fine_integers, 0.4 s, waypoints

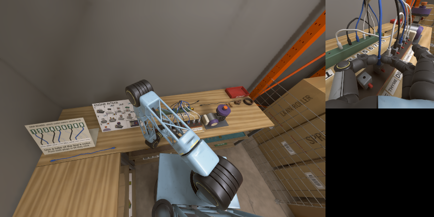R 524 138 93, 75 -62 -21, -64 -77 -1, 5, tips 0 -17 158, 30 94 176, 0 12 161, -30 95 176. Base. Head 3 53. Camera 13 207 1004, 60 3 -80, 5 -100 0
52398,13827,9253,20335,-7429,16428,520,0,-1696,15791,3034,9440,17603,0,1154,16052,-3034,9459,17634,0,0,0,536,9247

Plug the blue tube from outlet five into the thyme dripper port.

52378,13867,9049,20392,-7420,16427,0,0,-81,14838,3034,9451,17594,0,-1406,14293,-3034,9448,17643,10,2,-6,541,9247
